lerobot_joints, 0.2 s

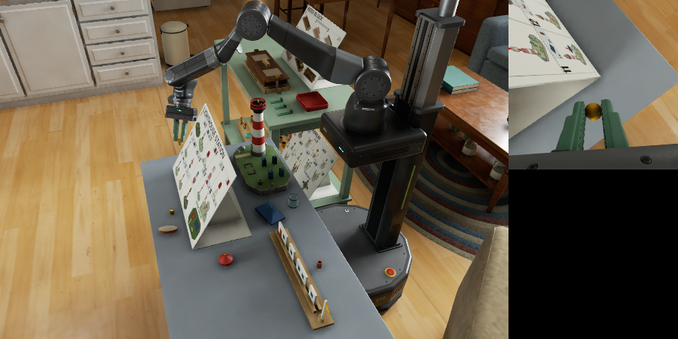R joints 27 73 46 36 63 -103, 696 -253 842, 28 44 -85, 86 -52 1, 17. Torso joints 530. Base. Camera 814 1058 1739, -24 -74 -63, -95 31 -1
{"j1.pos": 26.9, "j2.pos": 72.8, "j3.pos": 46.1, "j4.pos": 35.7, "j5.pos": 63.0, "j6.pos": -103.2, "grip.pos": 15, "t1.pos": 529.9, "forward.pos": 0.0, "left.pos": 0.0, "turn_left.pos": 0.0}

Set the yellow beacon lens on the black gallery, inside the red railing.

{"j1.pos": 28.3, "j2.pos": 67.3, "j3.pos": 52.0, "j4.pos": 34.1, "j5.pos": 68.5, "j6.pos": -111.2, "grip.pos": 12, "t1.pos": 529.9, "forward.pos": 0.0, "left.pos": 0.2, "turn_left.pos": 0.0}
